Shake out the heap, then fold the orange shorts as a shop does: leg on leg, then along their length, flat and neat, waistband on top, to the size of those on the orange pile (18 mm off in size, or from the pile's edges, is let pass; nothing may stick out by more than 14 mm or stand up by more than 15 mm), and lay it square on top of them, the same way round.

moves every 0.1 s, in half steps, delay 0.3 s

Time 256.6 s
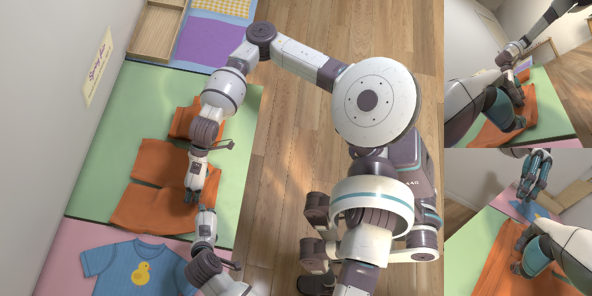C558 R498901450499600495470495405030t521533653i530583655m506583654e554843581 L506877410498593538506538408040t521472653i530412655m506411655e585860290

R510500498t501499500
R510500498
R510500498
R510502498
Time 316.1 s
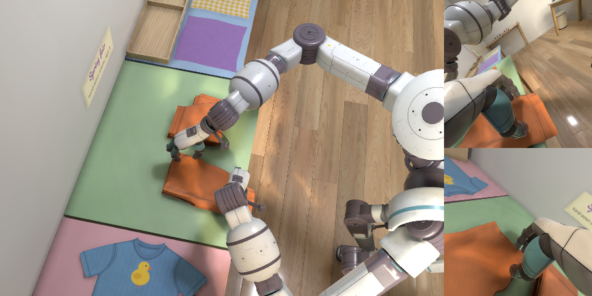C558 R487891483496600500401496488041t521527653i530588655m506588655e595835572 L533893448500600507485507401071t521488653i530397655m506396654e578885333

R512478516498474501500 L505490496521480502500t500501500i500499500m500499500
R513480518498472501500 L505492496522480501500
R513482523498470501500 L505494496523478503500i500501500m500501500
R513484523500470500500 L505494496523476503500m500501500
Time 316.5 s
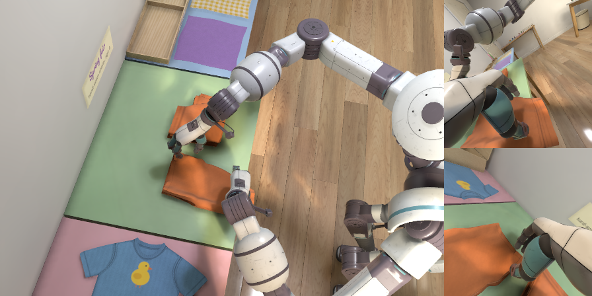C558 R489886485496600499404496471040t521528653i530588655m506588655e598832575 L533891448497598520498520402075t522489653i530394655m506394654e585888327

R514486520500470500500t500501500i500499500e519494518 L507496497523476503500t500498500i500501500e555520466
R514488520500470500500e516498515 L508498498525476502500t500496500i500501500
R514490520497470499500m500499500e516498515 L507500497525476502500t500498500i500501500m500501500
R514492520497470499500t500502500i500498500e511506510 L507500497524474504500t500498500i500501500
